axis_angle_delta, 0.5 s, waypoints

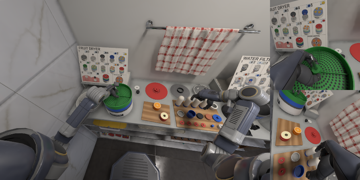R 456 -367 993, 6 -4 -100, 72 70 2, 46, tips 15 5 125, 15 89 125, 6 43 74, -10 40 66, -22 39 60. L 503 172 962, 17 -39 -91, -90 -43 1, 23, tips 15 -28 124, 24 -65 125, 5 -66 125, -10 -43 56, -22 -42 51. Base. Head 5 50. Camera 110 6 1500, 64 6 -77, 9 -100 0

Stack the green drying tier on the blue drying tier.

right position: 0.0 0.0 0.0; rotation: -1.00 0.03 -0.04 0.1; gripper: 4.7; thumb: -0.1 0.0 0.0; index: 0.0 0.0 0.0; middle: 0.0 0.0 0.0; ring: 0.0 0.0 0.0; little: 0.0 0.0 0.0
left position: 0.0 0.0 0.0; rotation: 0.44 -0.70 0.56 0.1; gripper: 2.6; thumb: 0.0 0.3 0.0; index: 0.0 -0.2 0.0; middle: 0.0 -0.2 0.0; ring: 0.0 0.1 0.0; little: 0.1 0.0 0.0
head: 0.1 -0.2
